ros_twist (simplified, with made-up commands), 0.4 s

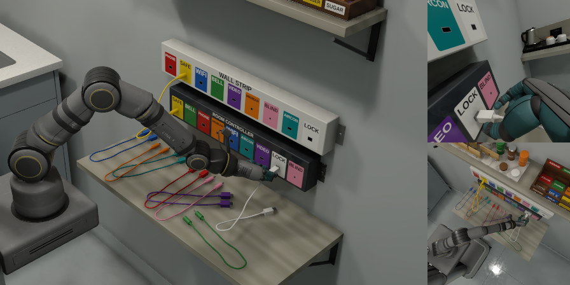R 563 -359 144, 89 1 -46, -1 -100 -3, 15, tips 12 20 104, 13 59 105, 5 37 62. Base. Camera -531 -1205 1139, 60 58 -55, 71 -70 3

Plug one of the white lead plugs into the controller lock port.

twist: {linear: {x: -0.011, y: -0.001, z: -0.014}, angular: {x: -0.05, y: -0.60, z: 0.01}}
gripper: {position: 0.009}
thumb: {thumb_x: 0.004, thumb_y: 0.010, thumb_z: -0.001}
index: {index_x: -0.001, index_y: -0.011, index_z: 0.000}
middle: {middle_x: 0.000, middle_y: 0.000, middle_z: 0.000}
cmd_vel: {linear: {x: 0.000, y: 0.000}, angular: {z: 0.000}}
